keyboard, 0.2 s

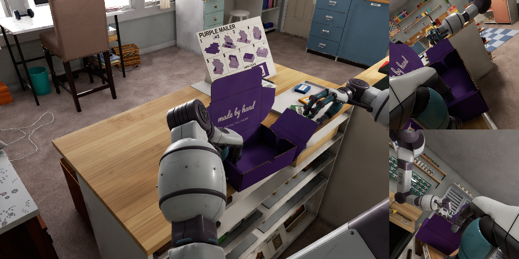R 424 582 913, -70 57 -42, -49 -82 -29, 53, tips 22 21 153, 30 93 154, 6 95 154. L 96 611 684, 4 100 4, -77 5 -63, 5, tips 20 -39 153, 30 -63 153, 6 -66 153. Base. Camera 652, 0 57 82, 100 0 0

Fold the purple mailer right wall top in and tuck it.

R> a10 f7 s10 k1 j1 x3 thumb 0 1 0 index 0 1 0 L> x5
